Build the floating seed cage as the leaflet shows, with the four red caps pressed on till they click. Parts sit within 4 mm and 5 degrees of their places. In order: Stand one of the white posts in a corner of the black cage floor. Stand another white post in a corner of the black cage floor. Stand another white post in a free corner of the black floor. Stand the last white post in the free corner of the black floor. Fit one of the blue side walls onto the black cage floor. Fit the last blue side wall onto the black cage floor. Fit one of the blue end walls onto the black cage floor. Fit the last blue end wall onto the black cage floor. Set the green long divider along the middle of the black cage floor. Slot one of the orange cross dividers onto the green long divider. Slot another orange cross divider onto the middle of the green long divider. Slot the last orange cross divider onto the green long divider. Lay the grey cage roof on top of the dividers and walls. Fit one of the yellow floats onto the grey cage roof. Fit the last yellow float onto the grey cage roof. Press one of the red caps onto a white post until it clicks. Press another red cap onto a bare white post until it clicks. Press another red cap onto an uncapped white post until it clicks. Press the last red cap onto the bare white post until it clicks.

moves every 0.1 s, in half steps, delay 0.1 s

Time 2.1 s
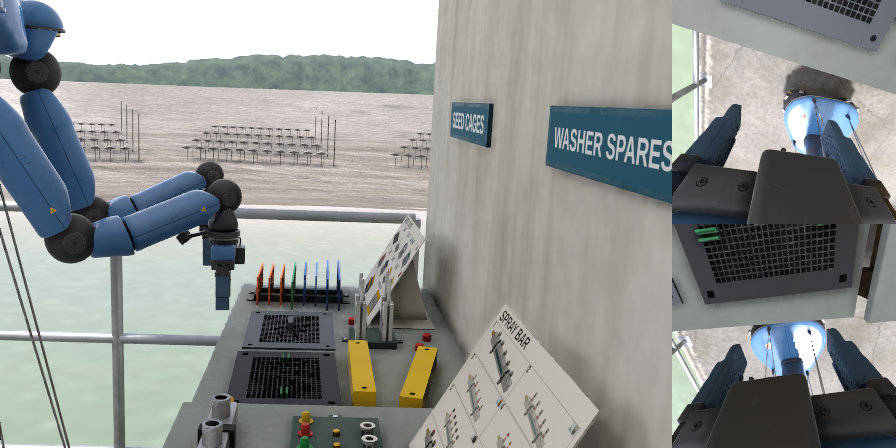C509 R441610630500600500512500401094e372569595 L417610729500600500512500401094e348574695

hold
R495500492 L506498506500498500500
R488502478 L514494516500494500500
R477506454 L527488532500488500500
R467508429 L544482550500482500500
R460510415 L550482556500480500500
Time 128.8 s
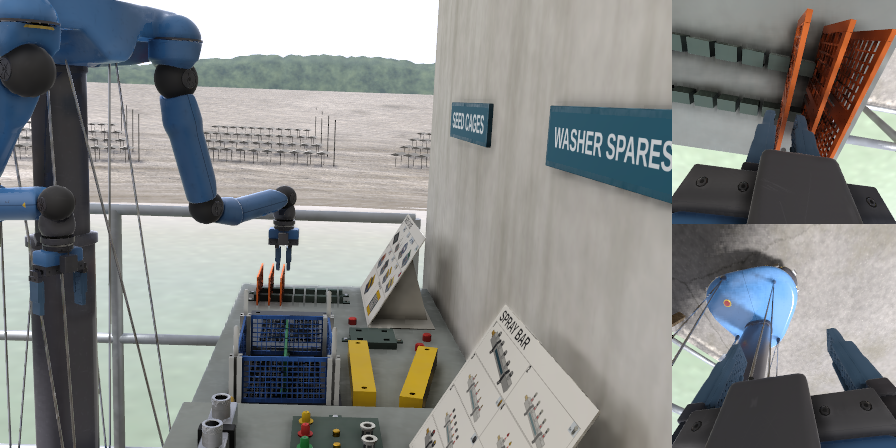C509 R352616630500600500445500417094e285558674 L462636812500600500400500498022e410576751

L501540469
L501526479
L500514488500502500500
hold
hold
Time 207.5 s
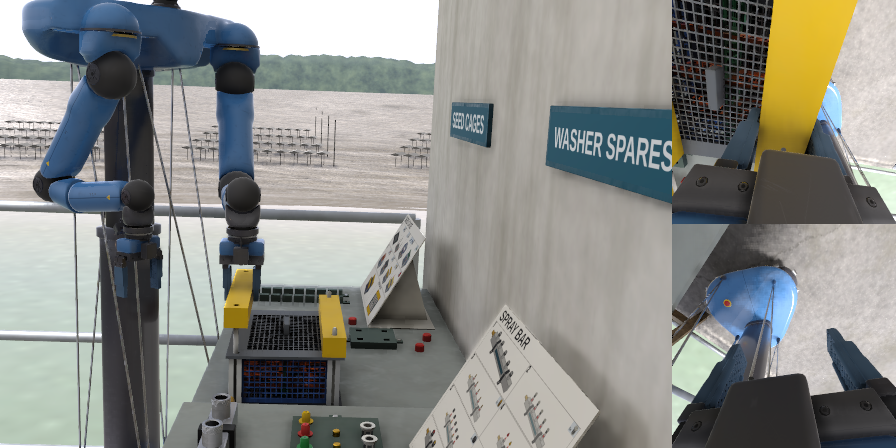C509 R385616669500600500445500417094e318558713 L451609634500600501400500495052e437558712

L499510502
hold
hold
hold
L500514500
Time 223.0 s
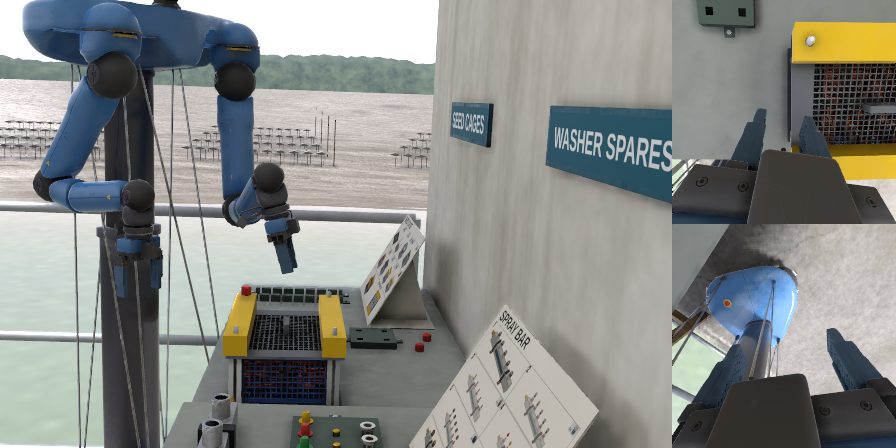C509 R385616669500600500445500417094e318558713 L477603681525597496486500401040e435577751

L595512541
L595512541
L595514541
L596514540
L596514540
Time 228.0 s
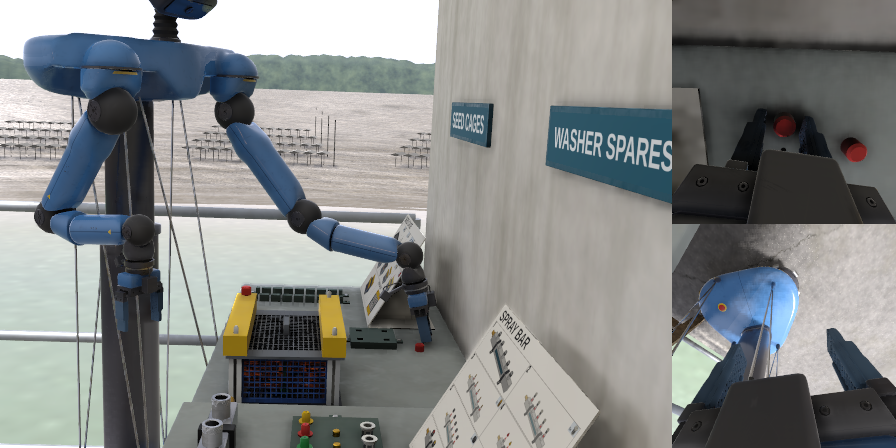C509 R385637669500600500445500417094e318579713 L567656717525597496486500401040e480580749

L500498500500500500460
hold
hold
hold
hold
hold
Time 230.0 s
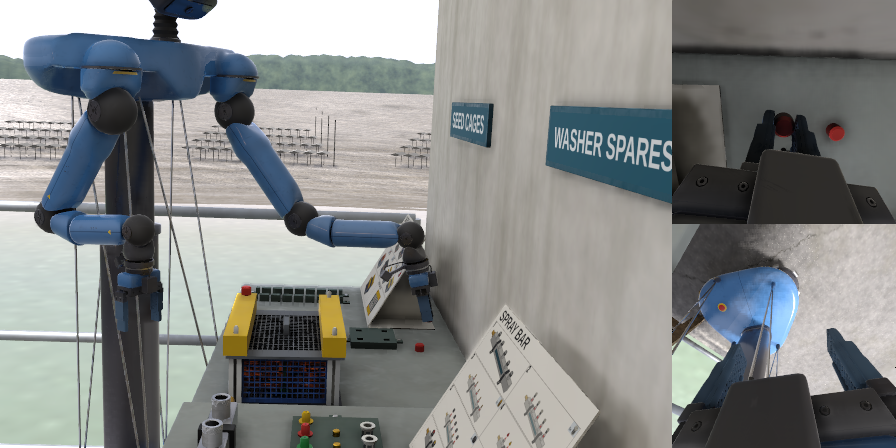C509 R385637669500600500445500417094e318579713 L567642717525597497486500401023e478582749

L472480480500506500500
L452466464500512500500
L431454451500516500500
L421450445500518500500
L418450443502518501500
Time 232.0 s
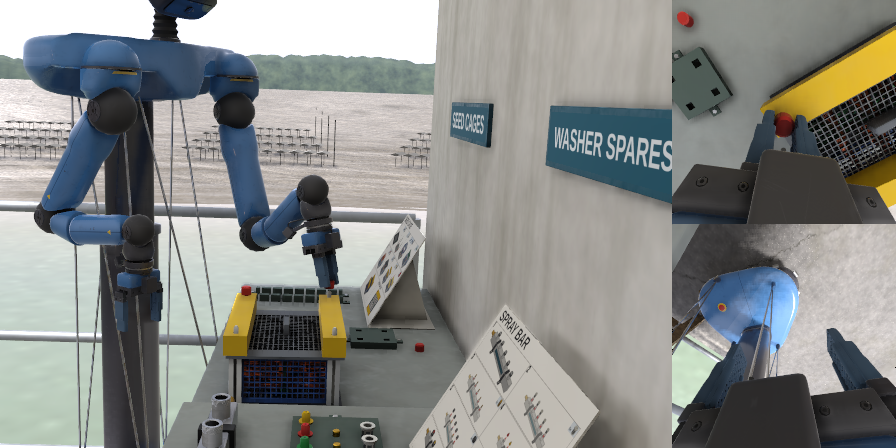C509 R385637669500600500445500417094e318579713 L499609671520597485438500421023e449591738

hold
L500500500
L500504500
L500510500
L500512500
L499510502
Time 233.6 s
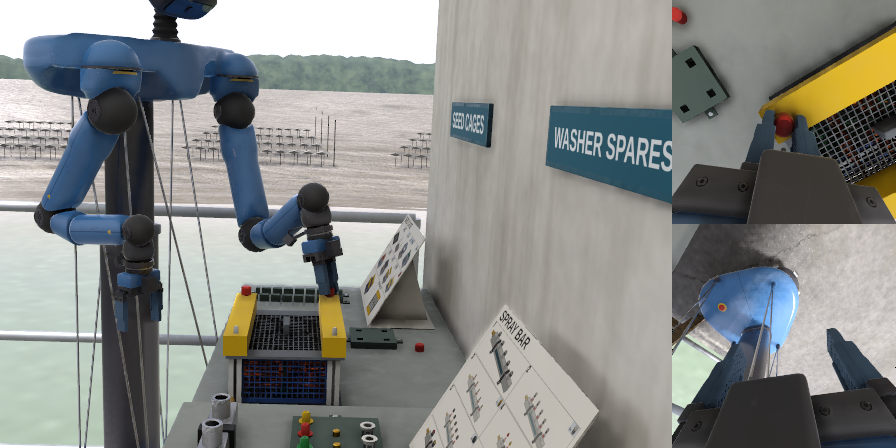C509 R385637669500600500445500417094e318579713 L499614671520597484438500421023e448592740

L500522500
L500528500
hold
hold
L500514500
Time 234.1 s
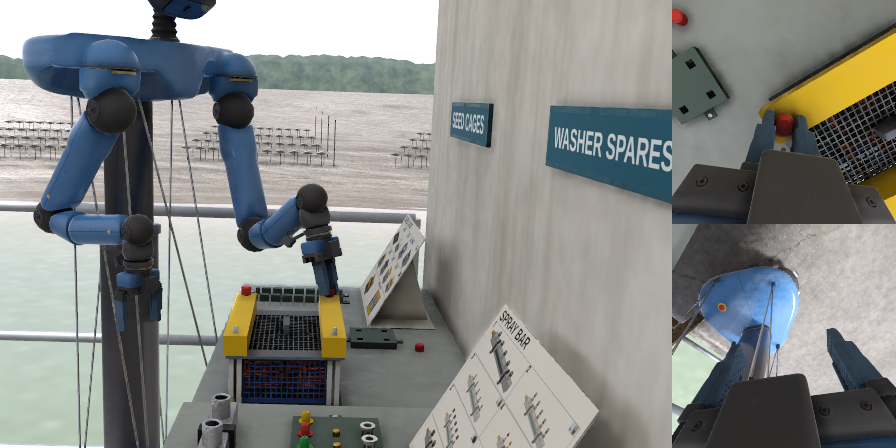C509 R385637669500600500445500417094e318579713 L499614671522596483438500421023e447592740

L499502502
L500500500
hold
hold
hold
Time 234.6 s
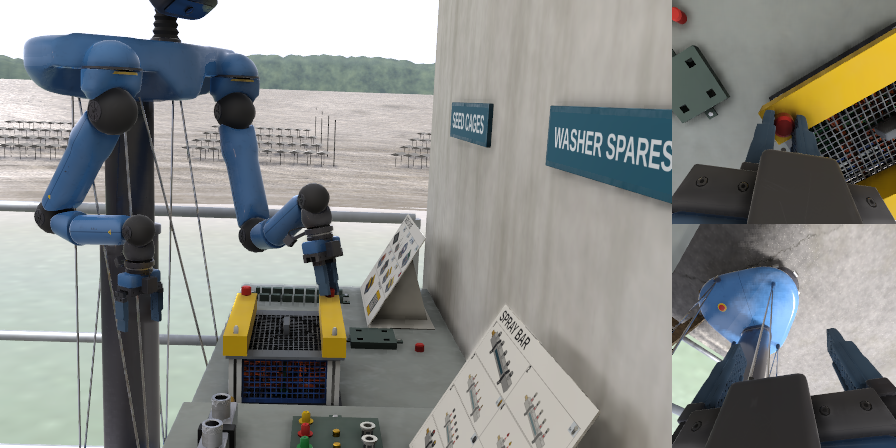C509 R385637669500600500445500417094e318579713 L500614671520597484438500421023e448592740

hold
L500500500502500501517
hold
hold
L500500500500500500500
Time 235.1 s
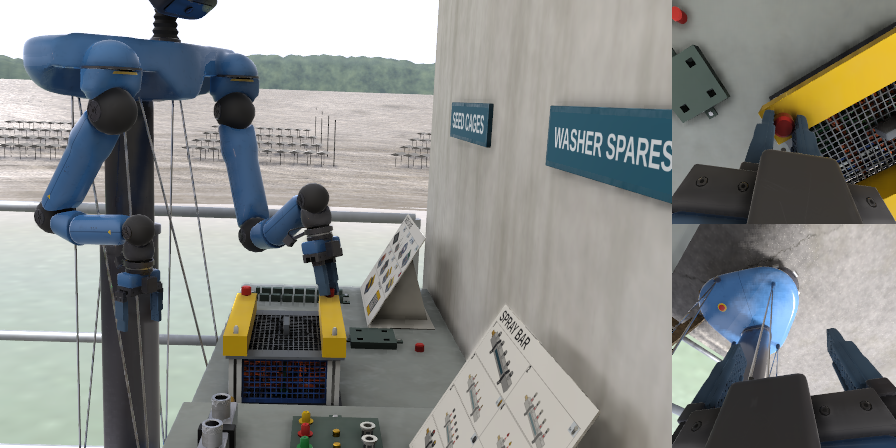C509 R385637669500600500445500417094e318579713 L499614671520597485438500421031e448592740

hold
hold
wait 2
L500486500
L501470503
L512456510498498499500
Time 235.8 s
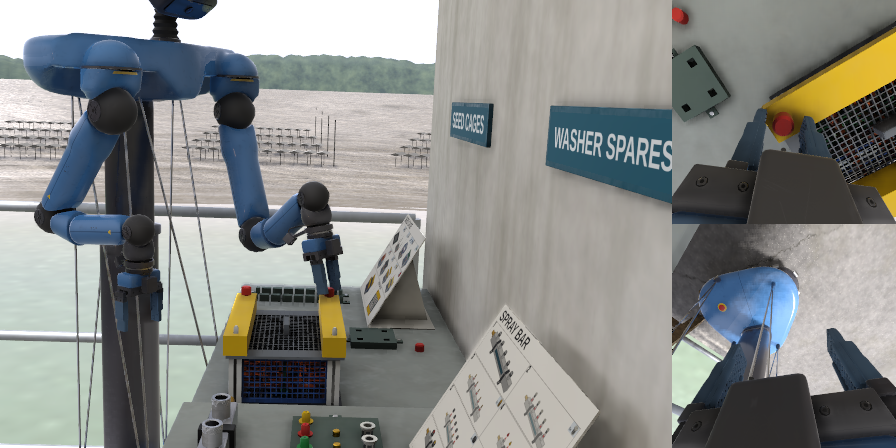C509 R385637669500600500445500417094e318579713 L499612671520597485438500421040e448592739

L529452521498496496500
L552466541498490496500
L570488557498484496500
L578510564498480496500
L577524566498480496500
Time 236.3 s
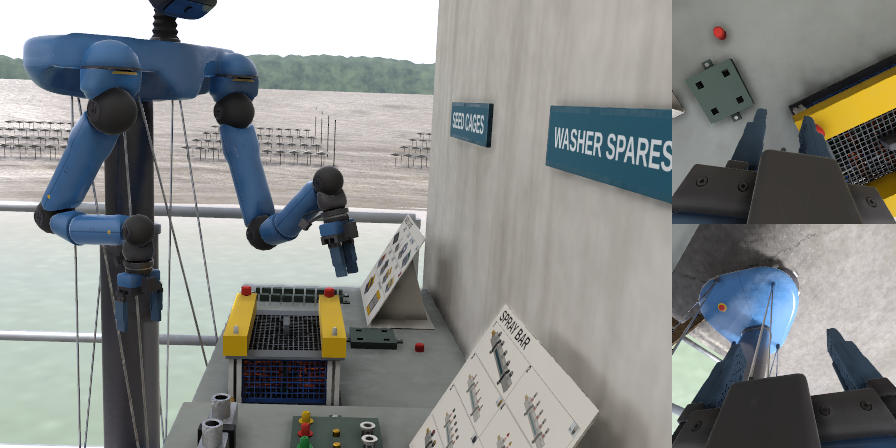C509 R385637669500600500445500417094e318579713 L512604681525596485446500416040e453591740

L573532564499478497500
L572534562499478497500
L572534562499478497500
L570534561499478497500
L562530552499480497500
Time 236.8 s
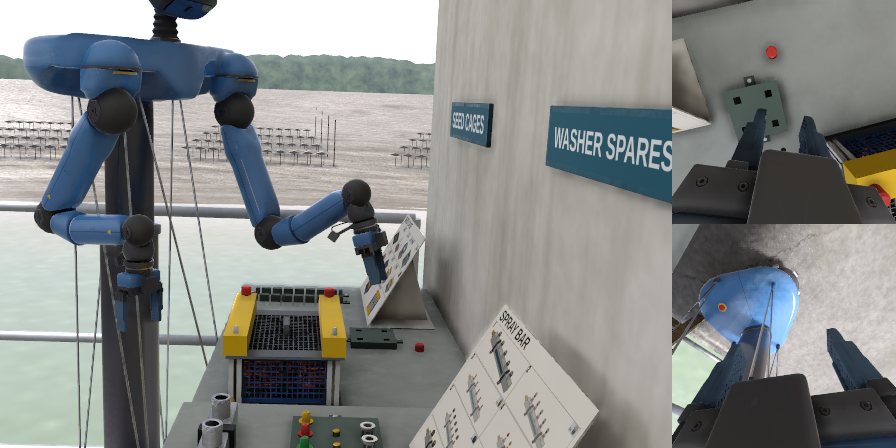C509 R385637669500600500445500417094e318579713 L533613699529595489465500406040e457592747

L550524541500484496500
L530514527500490496500
L515506514
L504502505500498500500
hold
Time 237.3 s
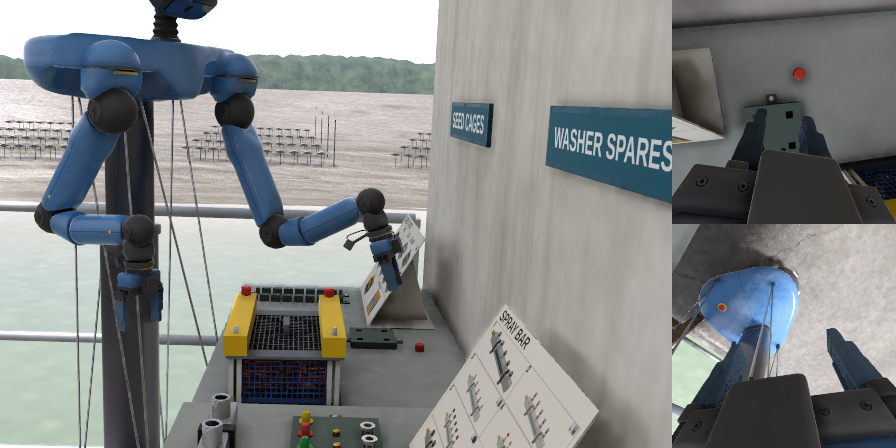C509 R385637669500600500445500417094e318579713 L543618707532594492475500403040e460591750

hold
L500500500
hold
B503497498
B509490493
B515483488
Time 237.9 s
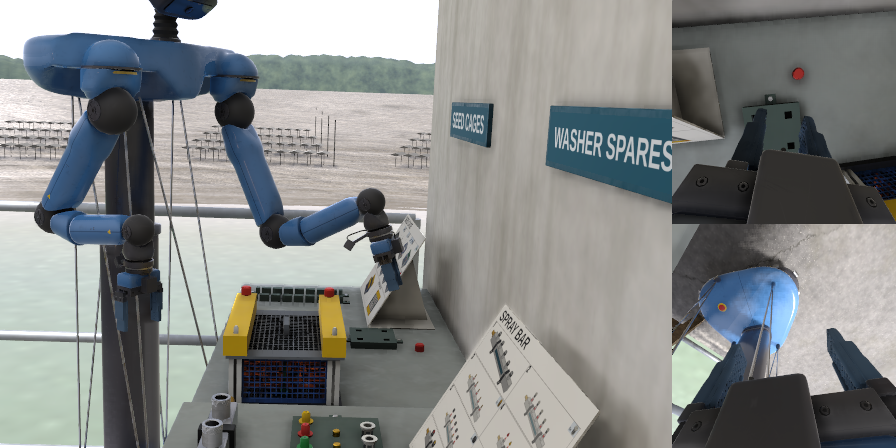C509 R385637668500600500444500417094e319579713 L543618706532594492474500403040e460591750

B521477484
B526471480
B531466476
B534462474
B536459472
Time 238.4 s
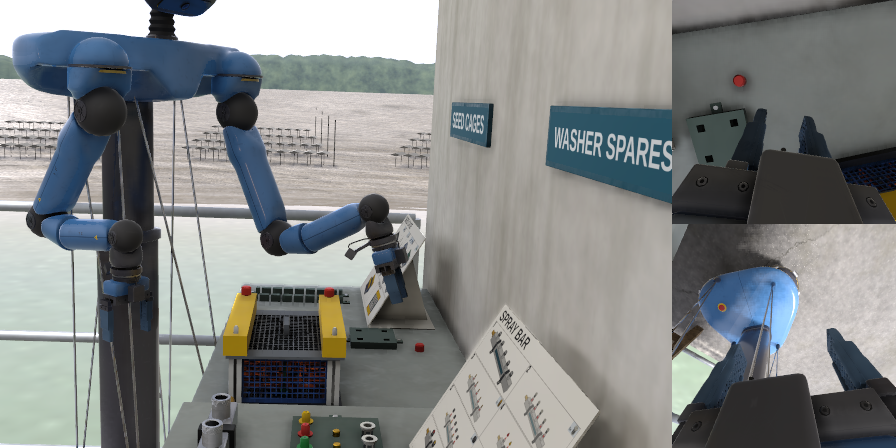C509 R382637647500600500438500421094e319579699 L543618672531594489467500406040e464591726

B537458470
B537457469
B537457470
B536459472
B534462473
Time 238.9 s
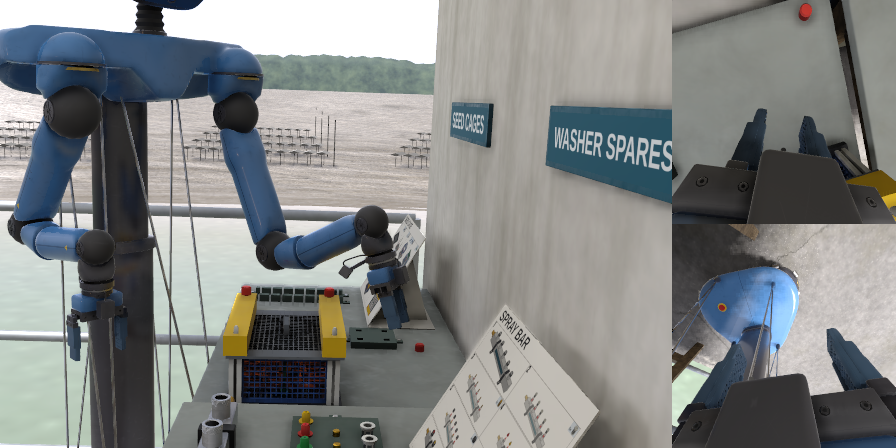C509 R375637616500600500430500429094e319579675 L538618623530594486457500410040e465591685

B531465475
B527470478
B522476483
B517482487
B511488491
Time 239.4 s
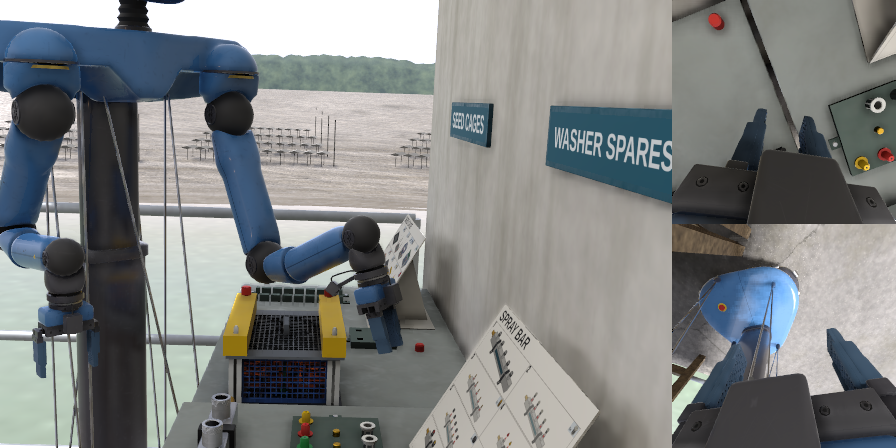C509 R368637594500600500424500435094e316579656 L530618587529594484449501414040e463591654

B505495496
hold
hold
hold
hold
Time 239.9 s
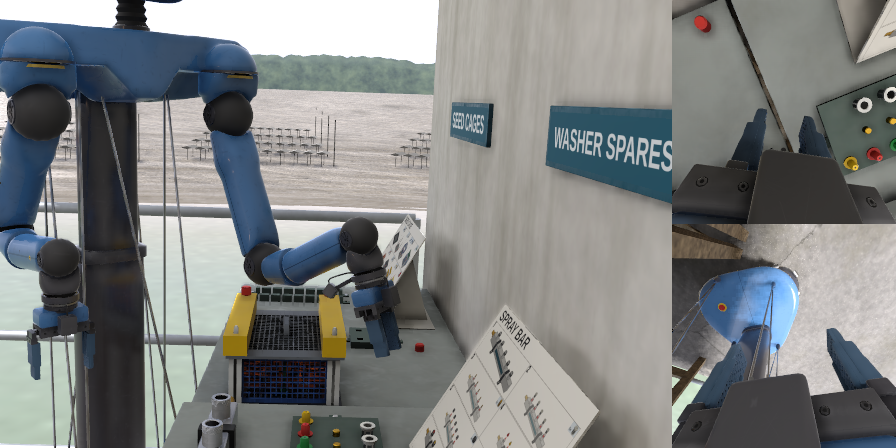C509 R367637592500600500423500436094e316579653 L529618584528594483448500414040e462591648

hold
hold
hold
hold
hold
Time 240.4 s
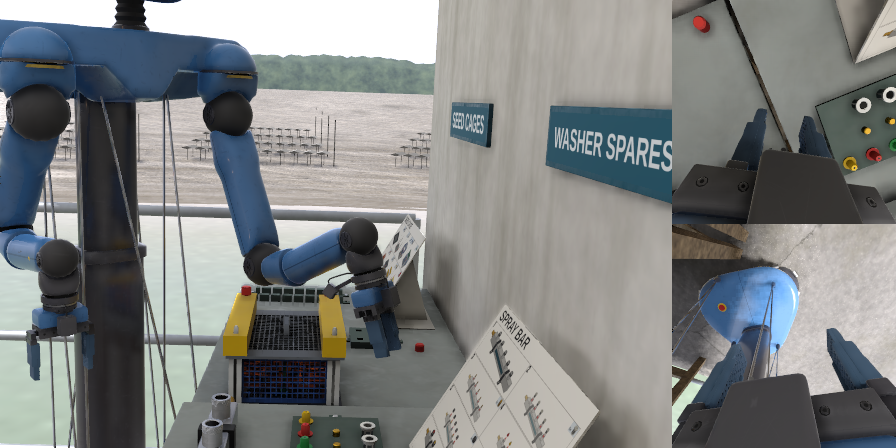C509 R367637591500600500423500436094e316579653 L529618583528594483448500414040e462591648

L513500509500496500500
L529502518498492499500
L552504533499484497500
L574508547499478497500
L587512553498476496500
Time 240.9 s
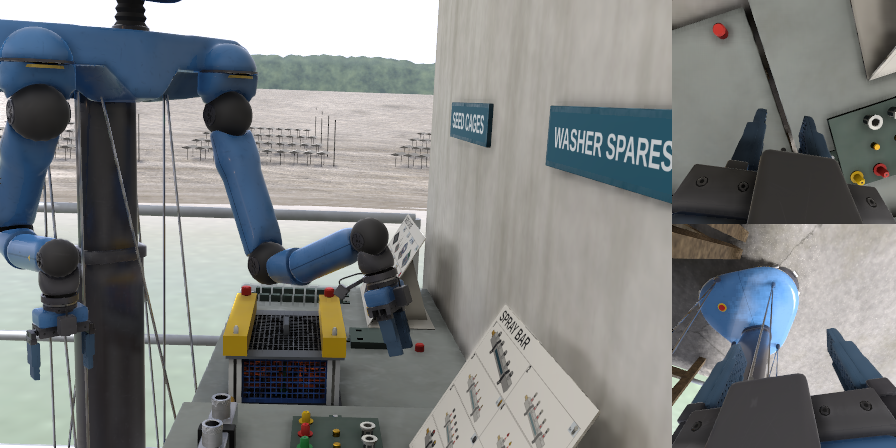C509 R367637592500600500423500436094e316579653 L538619588531594486456501410040e465591649

L590518553498478496500
L591530544499480494500
L590542534499480494500
L588548525499482494500
L586548522500484496500
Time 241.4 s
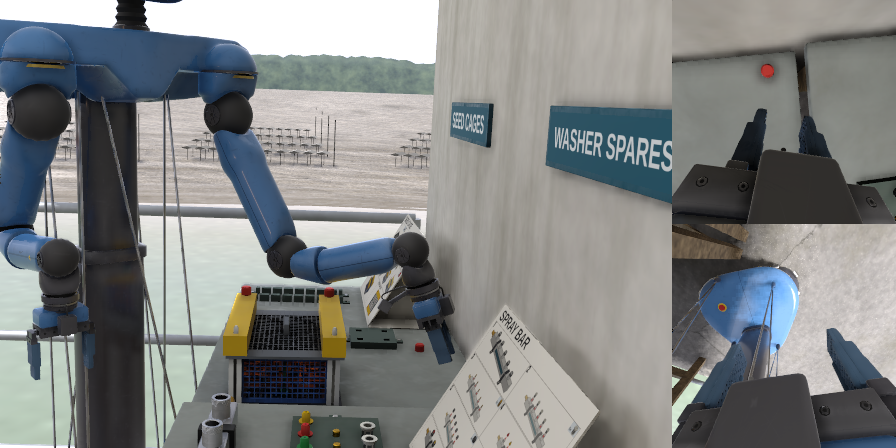C509 R367637592500600500423500436094e316579653 L563627600537593491475500403040e475587650

L576544518500486496500
L562536514499488494500
L538524508
L519510503
L506502499500498500500
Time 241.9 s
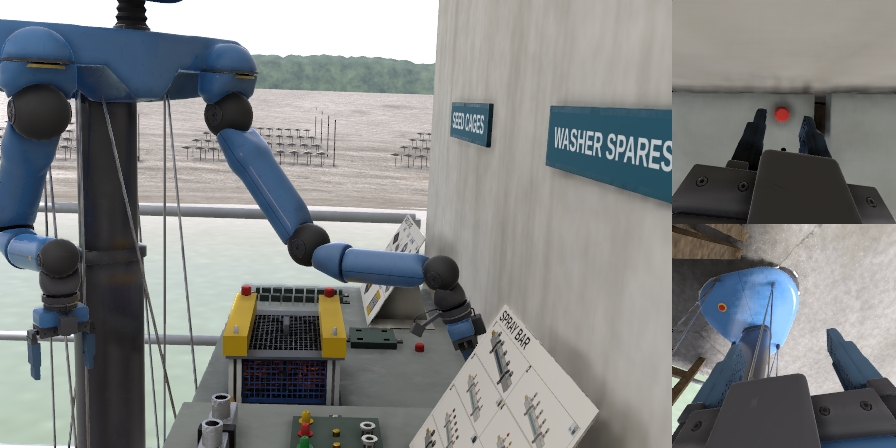C509 R367637592500600500423500436094e316579653 L580637604540591494485500401040e487579648

L499500497500498500500
hold
L500500500
L500502500
L500512500
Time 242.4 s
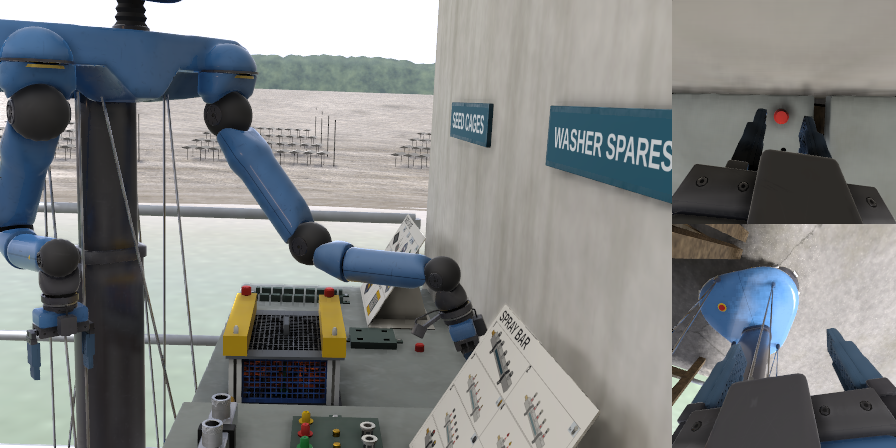C509 R367637592500600500423500436094e316579653 L580638604540591495486500401040e488578647

L500524500
L500546500
L500562500
L500560500
L499548502
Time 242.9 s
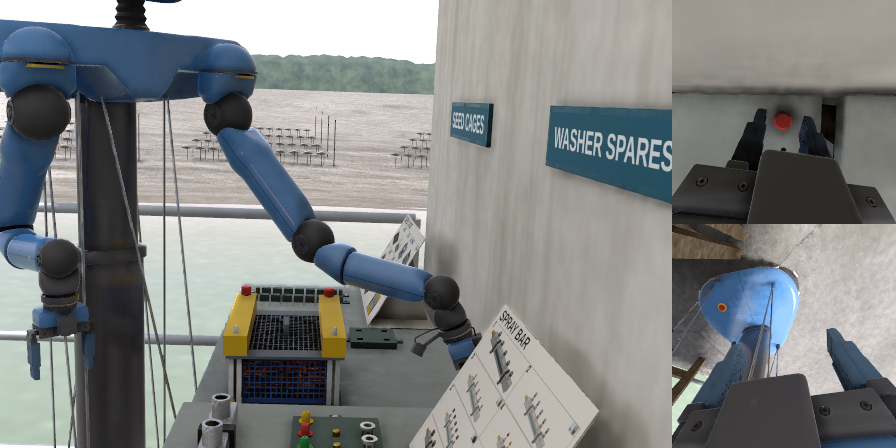C509 R367637592500600500423500436094e316579653 L580649604540591495486500401040e489577646

L499530502
L500514500
L500504500
hold
hold
L500500500500500500460
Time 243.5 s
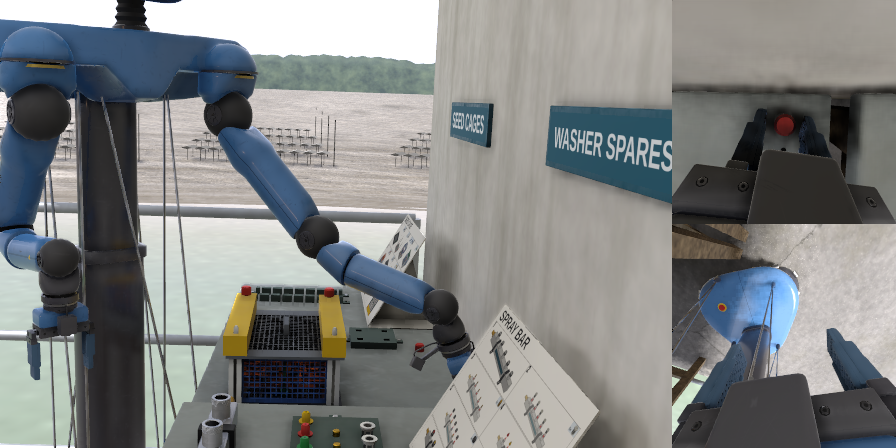C509 R367637592500600500423500436094e316579653 L580655604540591495486500401040e491574645

hold
hold
hold
hold
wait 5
L500492500
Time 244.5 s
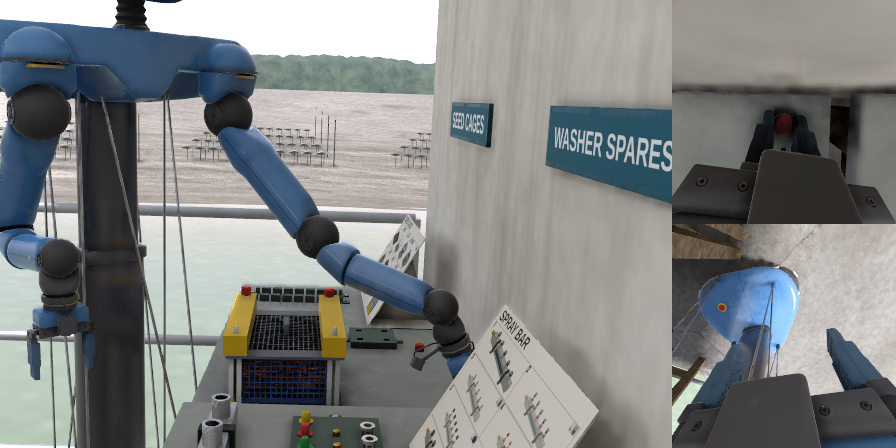C509 R367637592500600500423500436094e316579653 L580655604540591495486500401023e492574645

L500482500
L498466499
L498446499
L500442500
L499458502
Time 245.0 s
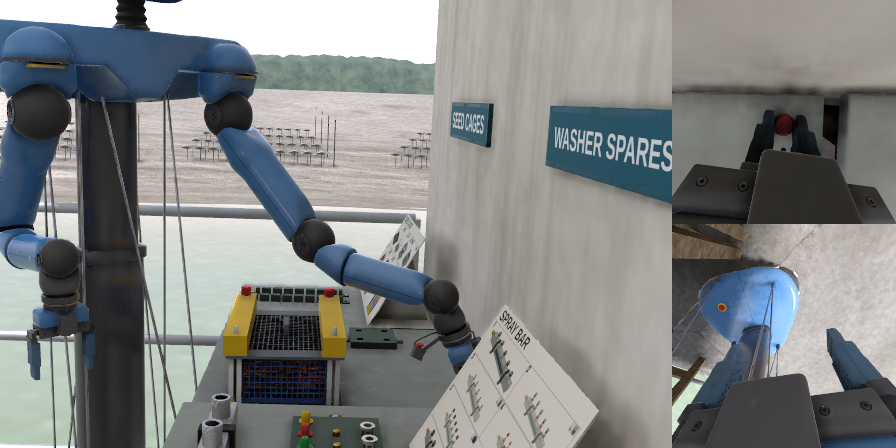C509 R367637592500600500423500436094e316579653 L580647604540591495486500401023e489577646

L500476500
hold
hold
hold
hold
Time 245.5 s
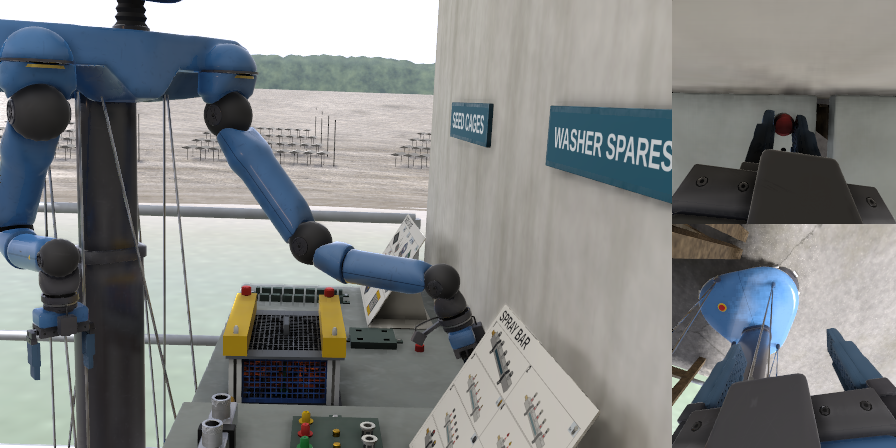C509 R367637592500600500423500436094e316579653 L580641604540591495486500401023e488578647

L499496502
R500488500e500490500 L499488502e500490500
R500472500e500472500 L500474500e500472500
R500462500e500460500 L500462500e501460498
R500460500e500458500 L500460500e500458500
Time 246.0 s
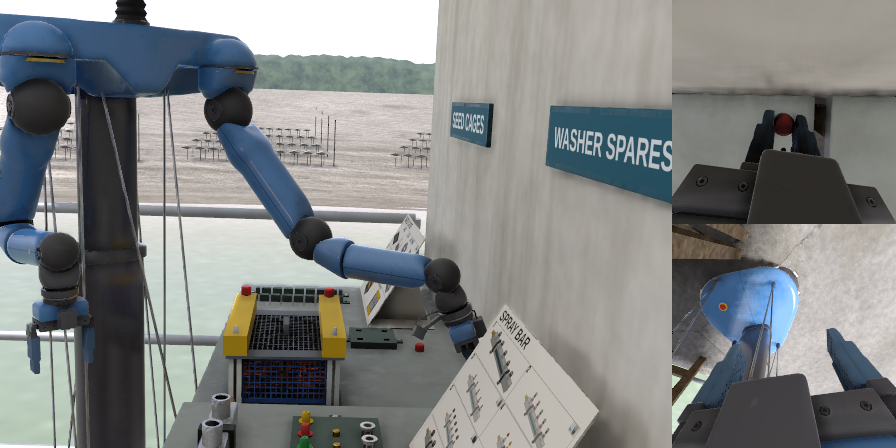C509 R367633592500600500423500436094e316576653 L580637604540591495486500401023e488575647

R499468502e500464500 L500466500e500464500
R500482500e500480500 L500480500e500480500
hold
L500500500
hold
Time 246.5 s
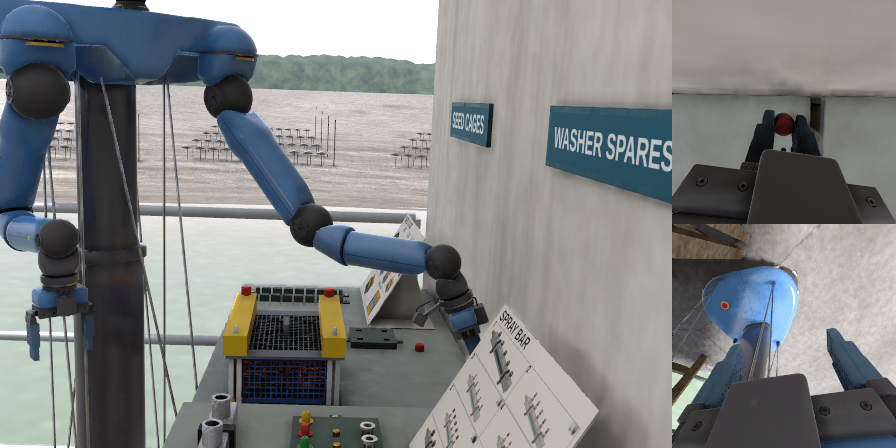C509 R367627592500600500423500436094e316569653 L580631604540591495486500401023e488568647

hold
L486494500
L468486498
L440476497
L419468496
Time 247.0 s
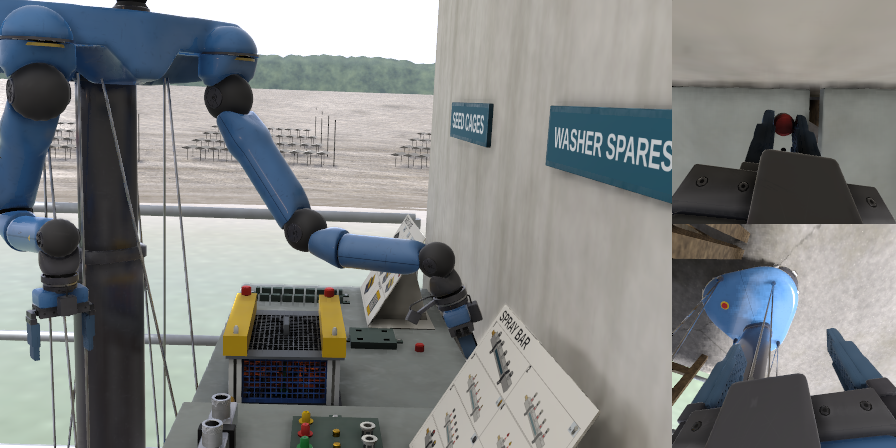C509 R367627592500600500423500436094e316569653 L575629604540591495486500401023e485571648

L408464496
L403462495
L402462494
L403464495
L403464495
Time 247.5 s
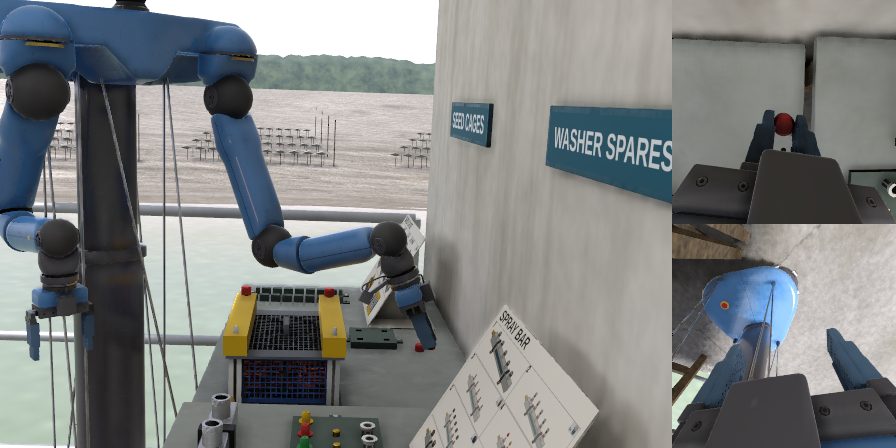C509 R367627592500600500423500436094e316569653 L549619603541591494486500401023e466582654

L403464495
L401464496
L401466496
L401472496
L402480497
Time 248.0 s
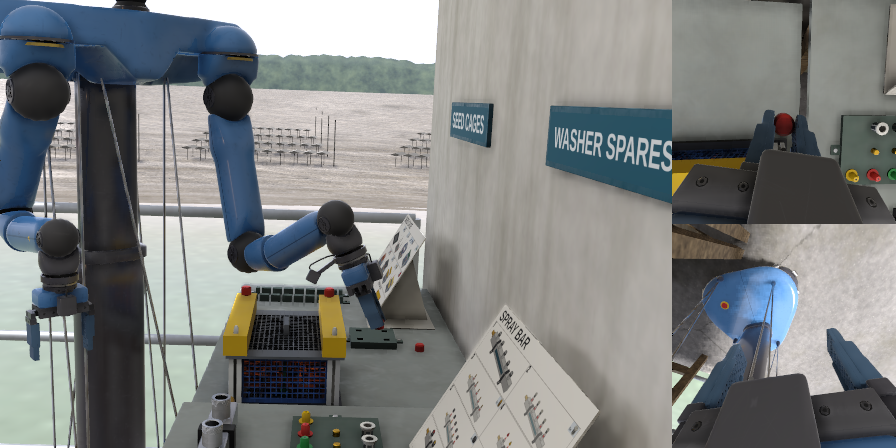C509 R367627592500600500423500436094e316569653 L522609602541591494486500401023e452587660

L412492496
L428502497
L454504497
L478502498
R500500500 L491502499
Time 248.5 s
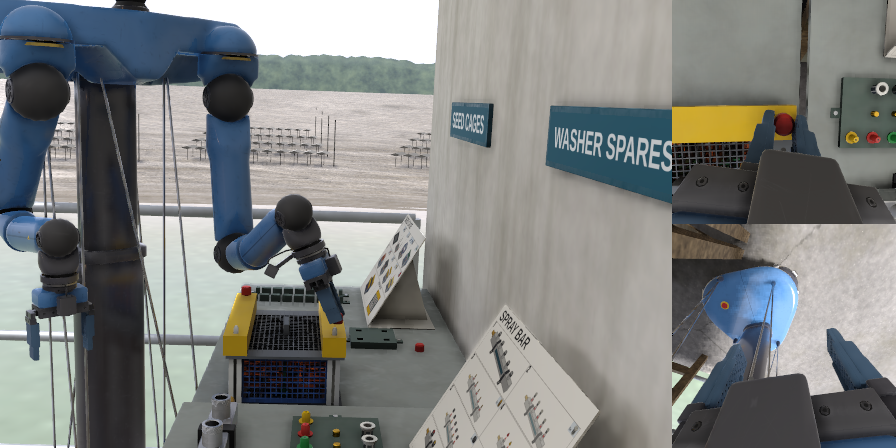C509 R367627592500600500423500436094e316569653 L503608601541591495486500401023e443589666

hold
hold
hold
L500502500
L498506499
L498510499
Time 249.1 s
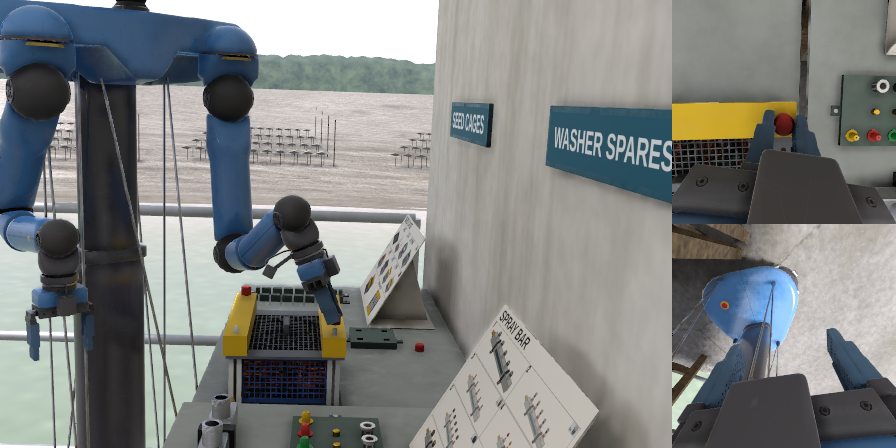C509 R367627592500600500423500436094e316569653 L503608601540591495486500401023e443589666

L500512500
L500512500
L500510500
L500510500
hold
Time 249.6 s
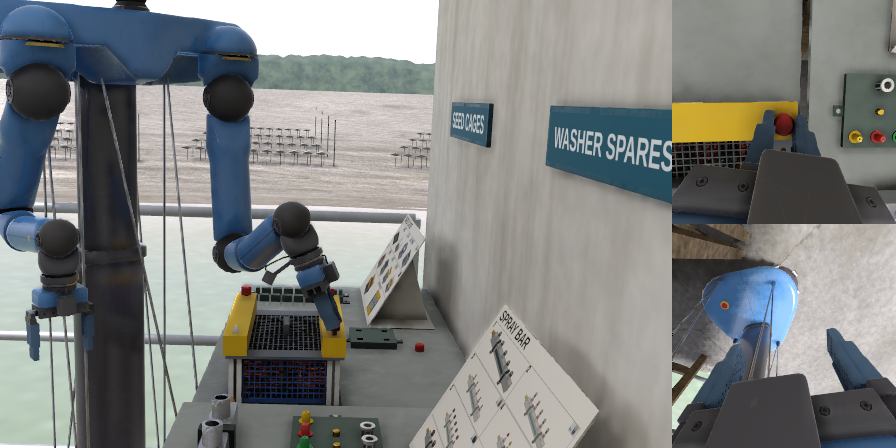C509 R367627592500600500423500436094e316569653 L503612601540591495486500401023e442589668

hold
hold
L500504500
L500510500
L499514502
L497516501
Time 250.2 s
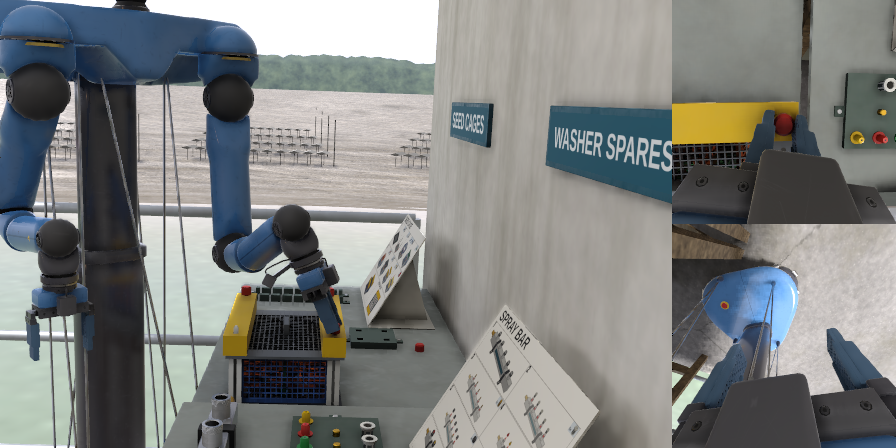C509 R367627592500600500423500436094e316569653 L503613601540591495486500401023e442590668

L497522501
L500524500
L499526502
L499522502
L500510500
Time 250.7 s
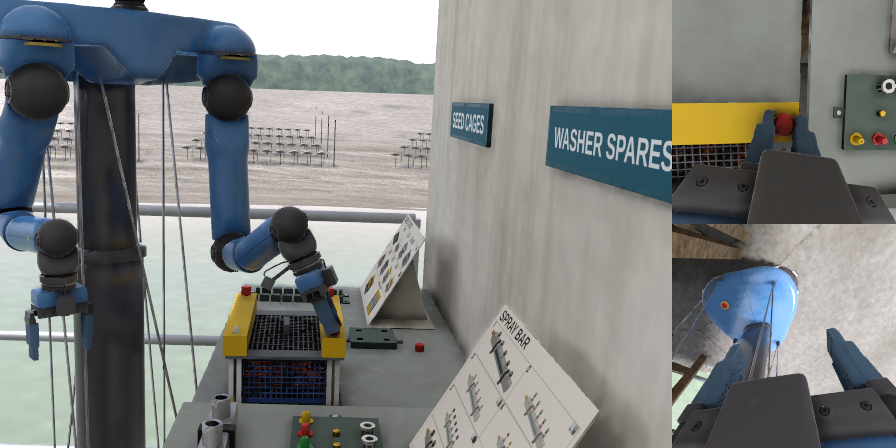C509 R367627592500600500423500436094e316569653 L502614601542590494486500401024e441590669

L502498501
L502496501502500504500
hold
L497496501
hold
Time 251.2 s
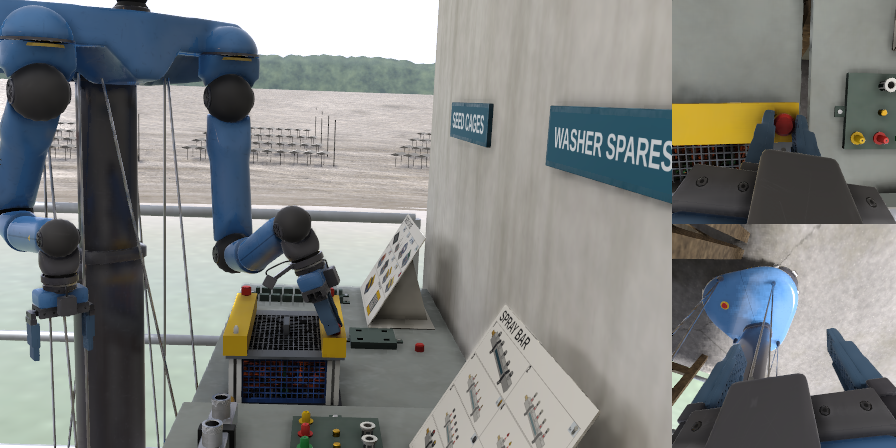C509 R367627591500600500423500436094e316569653 L503614601540592495486500401023e442590668

hold
L499498502500500500517
hold
hold
hold
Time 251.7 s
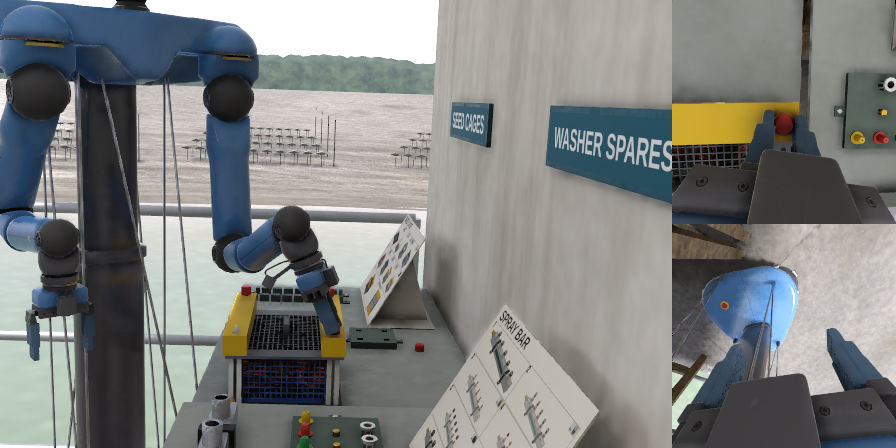C509 R367627592500600500423500436094e316569653 L503614601540591494486500401023e441590668

hold
hold
hold
hold
hold
